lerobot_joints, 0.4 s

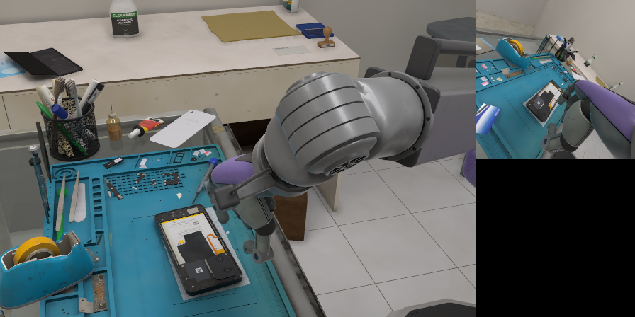R joints -29 106 244 -39 -110 89, 706 230 95, 0 -1 -100, 29 -96 1, 22, tips 16 20 106, 16 77 106, 7 36 86, -8 31 78, -18 32 70. Torso joints 544. Camera 828 688 504, -22 -82 -54, -97 25 1
{"j1.pos": -28.7, "j2.pos": 106.2, "j3.pos": 243.5, "j4.pos": -39.4, "j5.pos": -110.3, "j6.pos": 89.1, "grip.pos": 24, "thumb_x.pos": 15.9, "thumb_y.pos": 19.6, "thumb_z.pos": 105.5, "index_x.pos": 16.3, "index_y.pos": 76.8, "index_z.pos": 105.7, "middle_x.pos": 6.7, "middle_y.pos": 36.4, "middle_z.pos": 86.3, "ring_x.pos": -8.5, "ring_y.pos": 31.3, "ring_z.pos": 78.2, "little_x.pos": -18.3, "little_y.pos": 32.3, "little_z.pos": 70.1, "t1.pos": 544.1}

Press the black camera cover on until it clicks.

{"j1.pos": -29.0, "j2.pos": 107.0, "j3.pos": 244.9, "j4.pos": -39.6, "j5.pos": -110.0, "j6.pos": 87.6, "grip.pos": 24, "thumb_x.pos": 15.9, "thumb_y.pos": 19.5, "thumb_z.pos": 105.4, "index_x.pos": 16.0, "index_y.pos": 76.8, "index_z.pos": 105.7, "middle_x.pos": 6.7, "middle_y.pos": 36.4, "middle_z.pos": 86.5, "ring_x.pos": -8.4, "ring_y.pos": 31.2, "ring_z.pos": 77.8, "little_x.pos": -18.1, "little_y.pos": 32.6, "little_z.pos": 70.6, "t1.pos": 544.1}
